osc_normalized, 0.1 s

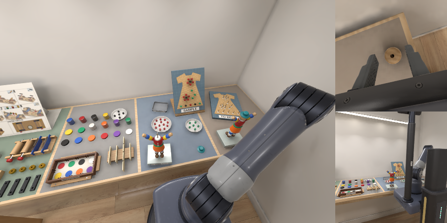R 288 -598 49, -3 -45 -89, -100 6 1, 48. Base. Camera 18 135 700, 66 -14 -74, -21 -98 0

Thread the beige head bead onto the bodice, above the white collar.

[0.001, 0.003, -0.042, 0.000, 0.000, 0.000, 0.12, 0.000, 0.000, 0.000]
